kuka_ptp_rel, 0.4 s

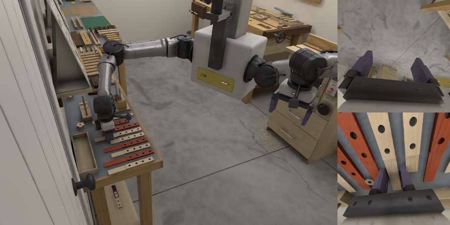R joints 92 37 -110 85 -87 72 72, 590 -234 13, 0 0 -100, 43 90 0, 32. L joints 10 114 12 123 122 -94 35, 322 410 316, 0 0 -100, 0 -100 0, 94. Torso joints 359. Base. Camera 1080 531 784, -62 -52 -59, -65 76 2

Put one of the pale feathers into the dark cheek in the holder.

R: PTP_REL {A1 -0.03, A2 -0.03, A3 0.00, A4 -0.05, A5 0.00, A6 -0.02, A7 0.48}
R: GRIP(2.0)
